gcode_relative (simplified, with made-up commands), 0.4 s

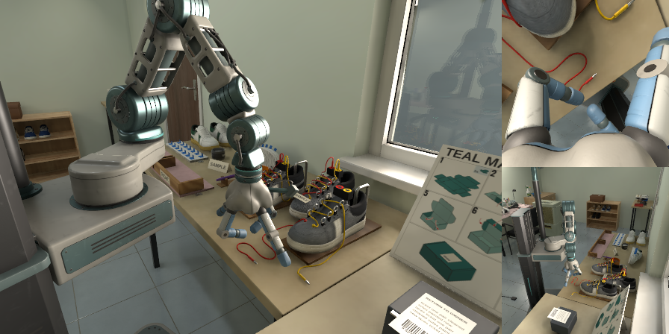R 242 -245 53, 0 0 -100, -95 30 0, 13, tips 0 -16 128, 125 0 137, 0 16 127, -125 0 137. Base. Camera -229 -583 456, 77 54 -35, 58 -82 0

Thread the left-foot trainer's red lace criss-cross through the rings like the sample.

G91 G1 X-0.1 Y-0.9 Z-8.0
M100 (index) 3.7 0.0 -3.7
M100 (ring) -3.8 0.0 -3.9
